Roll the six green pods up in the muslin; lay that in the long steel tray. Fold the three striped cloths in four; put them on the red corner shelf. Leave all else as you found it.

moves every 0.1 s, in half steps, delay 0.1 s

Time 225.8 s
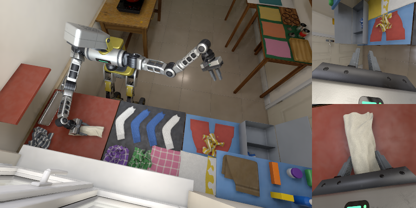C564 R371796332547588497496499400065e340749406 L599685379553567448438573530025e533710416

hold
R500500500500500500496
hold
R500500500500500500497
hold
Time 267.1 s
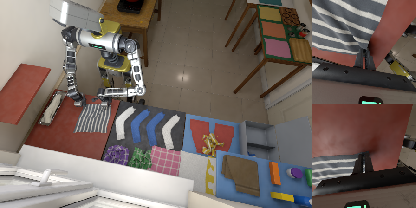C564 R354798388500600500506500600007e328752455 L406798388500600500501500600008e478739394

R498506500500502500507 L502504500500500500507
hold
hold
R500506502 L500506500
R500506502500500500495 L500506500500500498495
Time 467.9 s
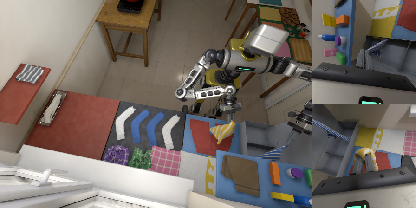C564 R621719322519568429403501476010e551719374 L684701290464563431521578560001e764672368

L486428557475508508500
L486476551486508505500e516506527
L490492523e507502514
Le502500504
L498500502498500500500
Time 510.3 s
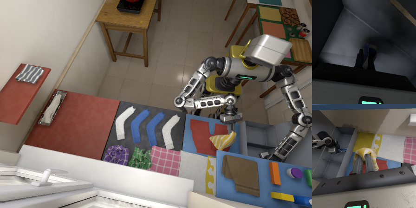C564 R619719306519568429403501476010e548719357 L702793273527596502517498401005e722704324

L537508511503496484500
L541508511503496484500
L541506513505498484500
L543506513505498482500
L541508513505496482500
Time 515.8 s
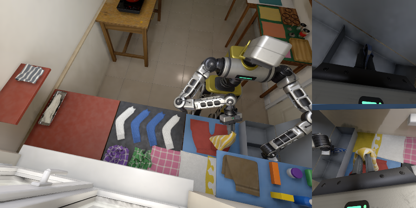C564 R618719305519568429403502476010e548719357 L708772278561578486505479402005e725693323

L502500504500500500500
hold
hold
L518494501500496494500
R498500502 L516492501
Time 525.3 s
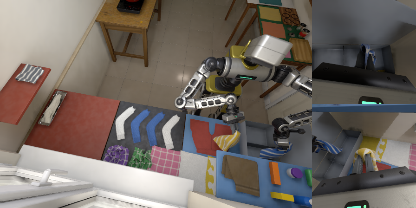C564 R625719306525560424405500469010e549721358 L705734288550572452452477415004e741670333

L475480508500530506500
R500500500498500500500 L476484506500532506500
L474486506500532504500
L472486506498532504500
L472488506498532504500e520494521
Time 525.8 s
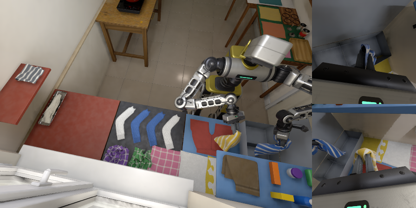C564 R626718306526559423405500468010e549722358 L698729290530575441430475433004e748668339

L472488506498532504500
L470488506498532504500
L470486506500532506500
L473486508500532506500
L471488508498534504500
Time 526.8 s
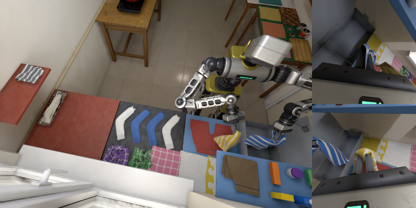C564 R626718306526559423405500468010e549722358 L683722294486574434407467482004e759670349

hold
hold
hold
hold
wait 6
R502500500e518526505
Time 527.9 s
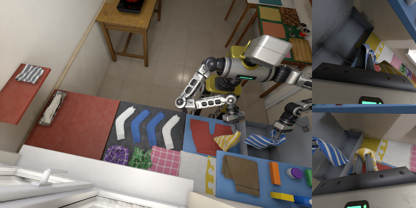C564 R626718306526559423405500468010e549722358 L682722294484574435407466484004e759670350

Re539554511
R500500500500500500500e549562516
Re553560518
Re557556518
Re564554519
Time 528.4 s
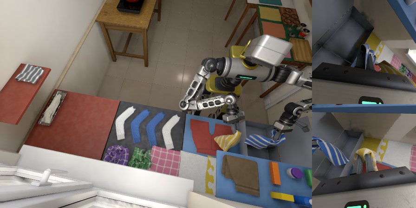C564 R626718306526559424405500467010e559734361 L682722294484574435407466484004e759669350

Re553540516
hold
hold
hold
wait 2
B499500498
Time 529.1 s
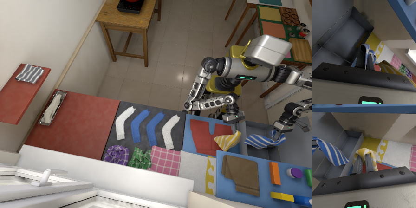C564 R626718306526559423405500468010e569742364 L682722294484574435407466484004e759669350

B497500492
B494500483
B491500475
R498500502 L498500500 B489500468
B486501461
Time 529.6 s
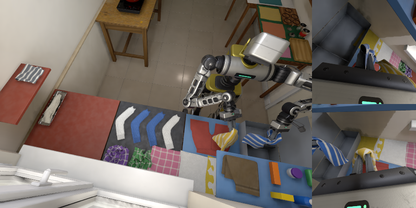C564 R620718310521559422404500474010e567742370 L675722296481574436406466490004e756669347

R498500500 L498500500 B483501454
B481501447
B479501441
L498498500500502500500 B478501436
B476501431
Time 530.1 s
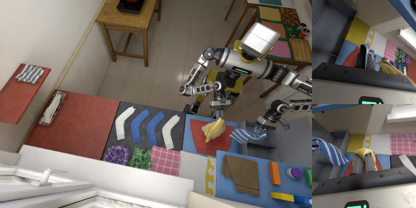C564 R602718328505559419400500493010e563742395 L654722302468574441406466508004e744669337

B474502427
B473502424
B472502422
R500500500 B472502420
B471502419
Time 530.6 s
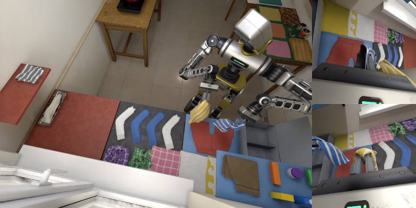C564 R583718359482559421403500522010e565742434 L625722320452574453413466536004e723669327

B471502419
B472502420
R500500500 B473502422
B473502424
B474502427
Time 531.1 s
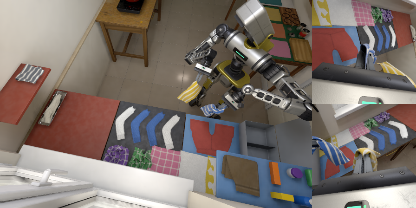C564 R574718396459559430414500551004e580743474 L602722346440574470428466561004e697669323

R502500500500502500490 B475502431
B477502436
B479501442
B482501447
B484501453
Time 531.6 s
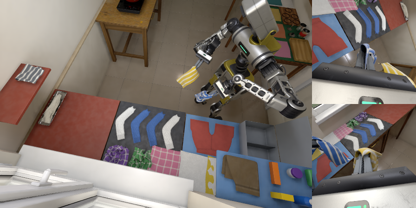C564 R576718427442559443430500571004e602743501 L591722371434574486445466577004e676669326

L500502498 B486500460
R500500498 B488500468
L502500500 B491500476
B494500483
R498500498 L500500498 B497500491
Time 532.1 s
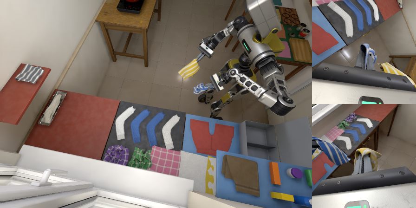C564 R580718443435559451440500580004e616743514 L587722386433574494456466583004e665669330

R498500498 B503500494
R500500498 L500500498 B513500485
B527499469
R494502502 L494502502 B540498454
B550498442
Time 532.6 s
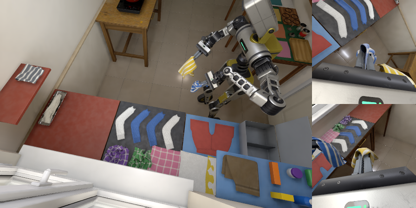C564 R572718450432558456446500584004e615742518 L575722392433574500462466586004e653670331

L496502502 B556497435
R500500502 B558496432
B556496434
B551497440
B542498450
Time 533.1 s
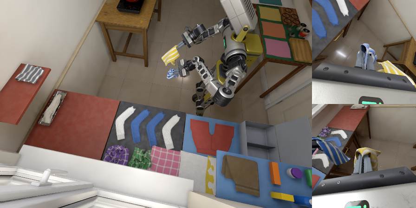C564 R543718478423559474468500595004e602742533 L531722421435574516484466593004e593669342

R502500498 B531499463
L504498498500500502500 B518499478
R504498498 B507500493
R504498496 B504500500
R502498496 B509500501
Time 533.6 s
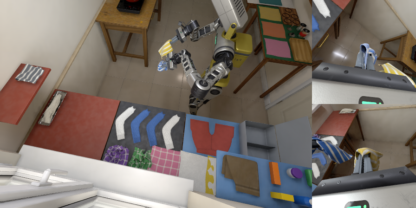C564 R534719491421559482478500597004e597743541 L517722435436574522494467594004e565670353

L498500500 B517500500
B524500500
R498500500500498500500 B530500500
B536500500
B541500500
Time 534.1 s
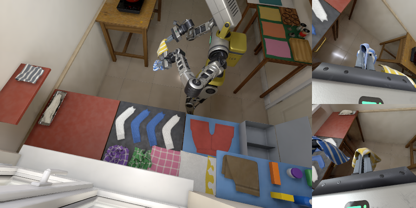C564 R522718493421559481477500597004e587742543 L506722438436574522493466594004e555670355

B546500500
B551500500
B555500500
B558500500
B562500500
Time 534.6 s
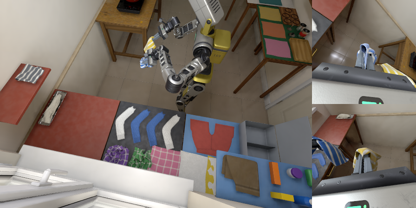C564 R495718499421559481477500597004e561742550 L478722444436574522493466594004e530670362

B565500500
B567500500
B569500500
B571500500
B571500500
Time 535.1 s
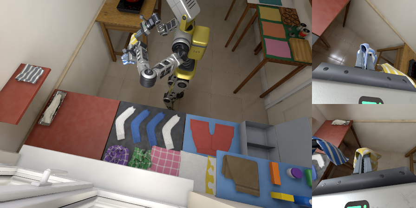C564 R459718508421559481477500597004e526742558 L442722453436574522493466594004e494670370

B571500500
B571500500
B570500500
B569500499
B566500499
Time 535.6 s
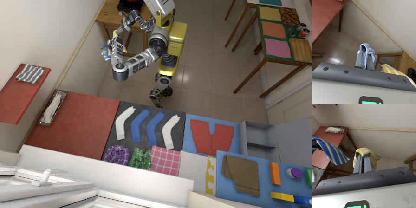C564 R420718518421559481477500597004e487742568 L404722463436574522493466594004e456670380

B564500500
B561500501
B557500500
B553500500
B548500500
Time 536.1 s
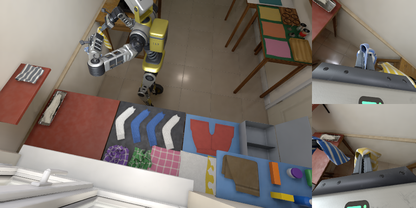C564 R387719526421559481477500597004e453742576 L370722471436574522494466594004e421670388

B544500500
B539500500
B533500500
B527500500
B521500500
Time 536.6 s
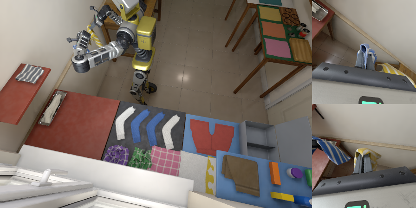C564 R366719531421559481477500597004e431742582 L349722476436574522493466594004e399670394

B515500500
B509500500
hold
hold
hold
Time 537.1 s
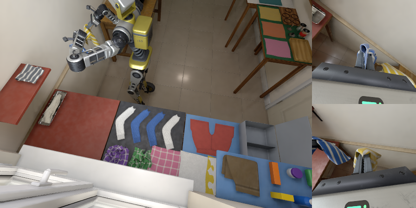C564 R360718532421559481477500597004e424742583 L344722477436574522493466594004e392670395

hold
hold
hold
hold
hold
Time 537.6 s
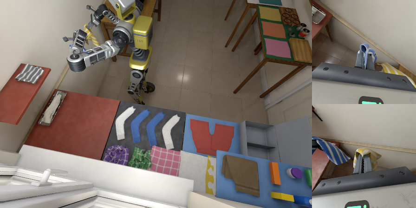C564 R360718532421559481477500597004e424742583 L344722477436574522494466594004e392670395

hold
hold
hold
hold
hold
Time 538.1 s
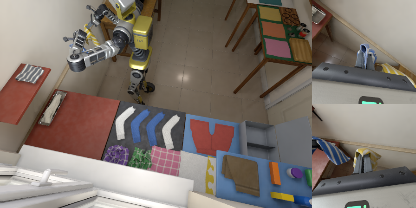C564 R360718532421559481477500597004e424742583 L344722477436574522494466594004e392670395

hold
hold
hold
hold
hold
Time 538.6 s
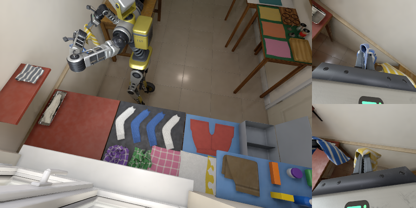C564 R360718532421559481477500597004e424742583 L344722477436574522494466594004e392670395

hold
hold
hold
hold
hold
B502500504
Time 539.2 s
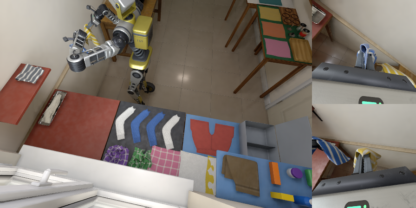C564 R360718532421559481477500597004e424742583 L344722477436574522494466594004e392670395

B504500510
B505500517
B506500524
B509500531
R500500498 L500500498 B511500537
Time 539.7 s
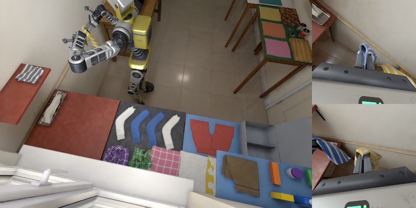C564 R357718528422559477472500596004e418742582 L343722472435574519489466594004e395670392

B512501542
B514501548
B516501553
B517501558
B518501563
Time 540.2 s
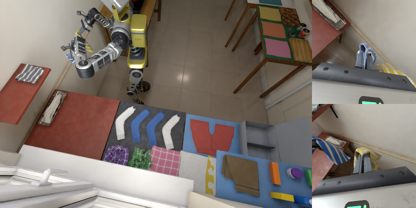C564 R347718510427559464456500590004e397742573 L343722452433574508473466590004e408670383

R500500498 L502500498 B519501568
R500500498500498500500 B520501571
L500500500500498500500 B521501574
L500500500 B522502577
B523502579
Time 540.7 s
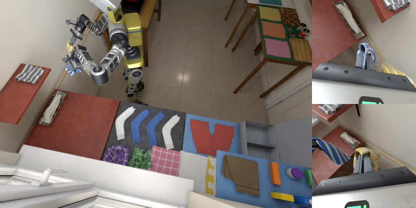C564 R337718479439559446434500575004e369742554 L349722423433574489450466580004e430670373

B524502581
B524502582
B524502582
B523502582
B523501582
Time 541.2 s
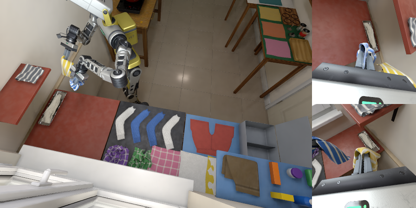C564 R337718441459559430414500550004e345742522 L366722391440574469428466560004e458670369

B523501581
B523502580
B523502577
B522501574
B520501571
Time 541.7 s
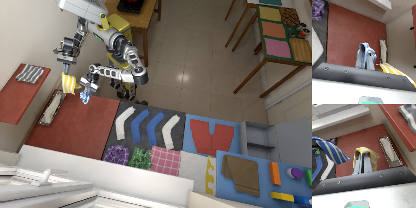C564 R349718406483559421402500521004e331742485 L391722367452574452413466535004e486670374

B519501568
B518501563
B517501558
B516501554
B514501549
